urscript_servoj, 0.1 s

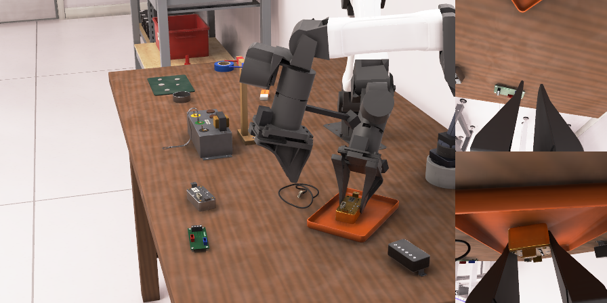R joints 65 12 123 7 107 14, 267 51 19, 52 41 -75, -69 72 -8, 38. L joints 31 27 69 70 95 21, 413 89 130, 26 -5 -96, 16 99 -1, 18. Camera 955 1204 706, -32 -86 -39, -93 36 -3
servoj([1.1383, 0.2042, 2.1471, 0.1193, 1.8728, 0.2436]) # right
rq_move(127) # right
servoj([0.5381, 0.4660, 1.1984, 1.2191, 1.6617, 0.3623]) # left
rq_move(192) # left

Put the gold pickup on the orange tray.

servoj([1.1383, 0.2035, 2.1659, 0.0702, 1.8728, 0.2436]) # right
rq_move(161) # right
servoj([0.4947, 0.4534, 1.2068, 1.2180, 1.6528, 0.3229]) # left
